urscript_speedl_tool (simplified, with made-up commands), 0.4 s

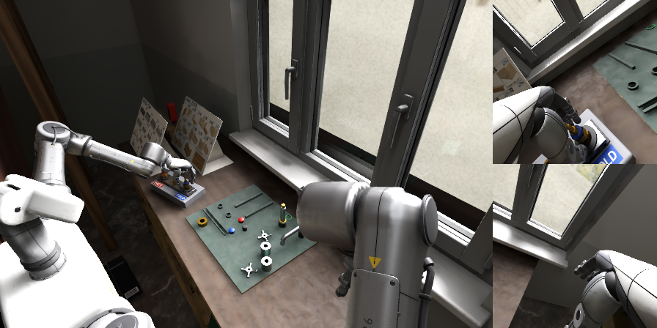R 193 466 308, 0 100 1, 96 0 27, 104, tips 9 -10 133, 25 112 135, 7 113 135, -11 113 131. L -319 821 1047, 0 100 0, -76 -1 -65, 36, tips 14 -25 134, 25 -76 135, 7 -77 135, -11 -43 71. Base. Camera 1690, -3 57 82, 100 5 0

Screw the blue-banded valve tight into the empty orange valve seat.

right: speedl(in_tool([0.001, 0.000, 0.000, 0.00, 0.00, 0.00]), a=5)
right: rq_move(0)
right: set_thumb([0.000, 0.000, 0.000])
right: set_index([0.000, 0.000, 0.000])
right: set_middle([0.000, 0.000, 0.000])
right: set_ring([0.000, 0.000, 0.000])
left: speedl(in_tool([0.000, -0.001, 0.002, 0.00, -0.01, -2.01]), a=5)
left: rq_move(166)
left: set_thumb([0.000, 0.000, 0.000])
left: set_index([0.000, 0.000, 0.000])
left: set_middle([0.000, 0.000, 0.000])
left: set_ring([0.000, 0.000, 0.000])
set_base([0.000, 0.000, 0.000])
